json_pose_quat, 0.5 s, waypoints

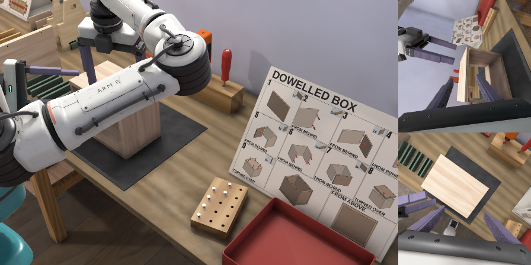R 437 -111 225, 7 6 -100, 32 -95 -3, 120. L 411 20 178, 69 -70 -17, -35 -12 -93, 70. Base. Camera -192 -743 812, 65 40 -65, 54 -84 1
{"right": {"position": [0.437, -0.111, 0.225], "rotation": [0.023, -0.986, -0.161, -0.040], "gripper": 0.120}, "left": {"position": [0.411, 0.020, 0.178], "rotation": [0.140, -0.404, 0.649, -0.629], "gripper": 0.070}, "base": [0.000, 0.000, 0.000]}

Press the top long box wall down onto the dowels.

{"right": {"position": [0.476, -0.062, 0.209], "rotation": [0.006, -1.000, 0.004, -0.013]}, "left": {"position": [0.424, 0.060, 0.191], "rotation": [-0.030, -0.459, 0.671, -0.582]}}
